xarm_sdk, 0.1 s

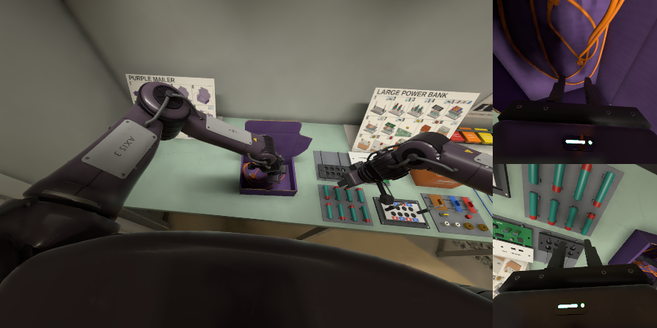R 428 -349 121, 21 1 -98, -39 92 -7, 34. L 492 -107 33, 31 -30 -90, 94 -6 34, 34. Base. Head 6 58. Camera 124 4 698, 52 5 -85, 10 -100 0
right.set_servo_cartesian([428.3, -349.4, 120.9, -176.0, 11.3, -156.2])
right.set_gripper_position(261)
left.set_servo_cartesian([491.5, -106.6, 33.1, 159.4, 15.2, 80.5])
left.set_gripper_position(263)
base.move(0.0, 0.0, 0.0)
head.move(5.7, 58.5)

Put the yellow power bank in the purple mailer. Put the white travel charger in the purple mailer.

right.set_servo_cartesian([428.3, -349.5, 121.0, -176.0, 11.3, -156.2])
left.set_servo_cartesian([491.5, -106.5, 33.3, 159.4, 15.2, 80.5])
head.move(5.6, 58.5)
